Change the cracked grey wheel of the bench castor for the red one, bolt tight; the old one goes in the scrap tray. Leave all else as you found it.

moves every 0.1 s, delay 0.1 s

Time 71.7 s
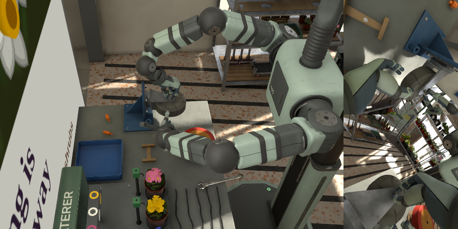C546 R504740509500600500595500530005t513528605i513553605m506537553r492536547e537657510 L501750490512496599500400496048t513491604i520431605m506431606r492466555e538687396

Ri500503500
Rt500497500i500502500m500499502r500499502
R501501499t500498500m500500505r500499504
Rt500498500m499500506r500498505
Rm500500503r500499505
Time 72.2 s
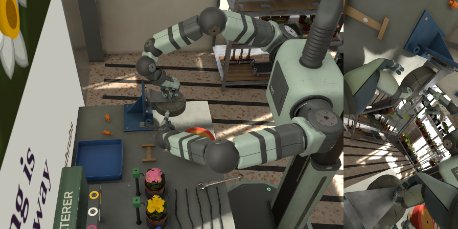C546 R504741508500600500595500530009t513524605i513556605m506537555r492535549e537657511 L501750490512496599500400496048t513491604i520431605m506431606r492466555e538687396

Rm500499503r500499504
Rm500499503
R501500500500502500500
R501500500500510500500m500500502r500500501
R501500501499521501500
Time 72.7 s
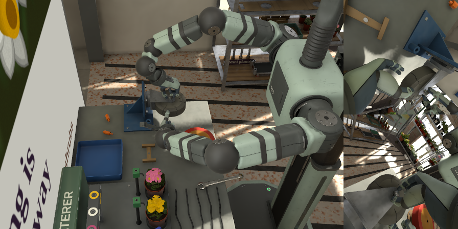C546 R504741508500600500596500529010t512523605i513556605m505536561r492533555e537657511 L501750490512496599500400496048t513491604i520431605m506431606r492466555e538687396

R501501501499536501500m500501501
R501501501499547500500
R501500501499552500500
R502500501499553500500
R502500500499554500500
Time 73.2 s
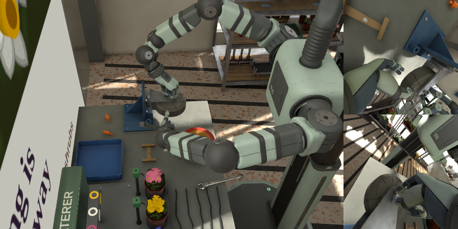C546 R504741508500600500593500462010t512523605i513556605m506536562r492534556e537655530 L501750490512496599500400496048t513491604i520431605m506431606r492466555e538687396

R501500500499554501500
R501500500499553501500
R501500500499553500500
R500500500499553500500
R500500500500553501500e522482518
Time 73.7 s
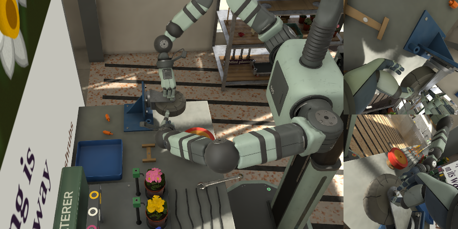C546 R504741508500600500509500400010t512523605i513556605m506537562r492534556e546645547 L501750490512496599500400496048t513491604i520431605m506431606r492466555e538687396

R500500500500554501500
R501500499500554501500
R500500499499553500500
R500499499499553501500
R500500500500552501500e500487467
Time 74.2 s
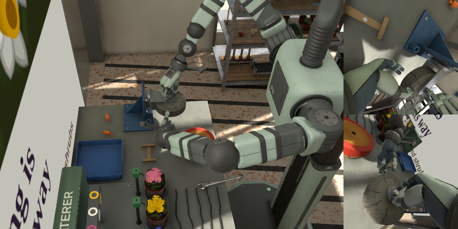C546 R504741509500600500422500438010t512523605i513556605m506537562r492534556e555636550 L501750490512496599500400496048t513491604i520431605m506431606r492466555e537687396

R500500500500550501500e494496471
R501500500499549501500e488503471
R500499500499548501500e488504457
R500499500500549500500
R501499499500552500500
